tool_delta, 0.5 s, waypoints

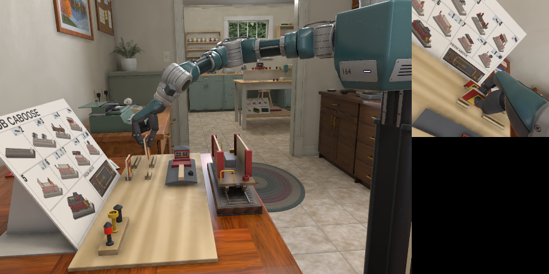R -191 237 937, 0 100 0, -100 0 -7, 0, tips 16 39 124, 21 54 126, 7 53 125, -9 40 58, -20 38 54. Base. Camera 358, -1 23 97, 100 3 0

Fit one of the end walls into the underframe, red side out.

R500428426497499450500t503525488i499486494m498489494r500500500l500501500 B500500500
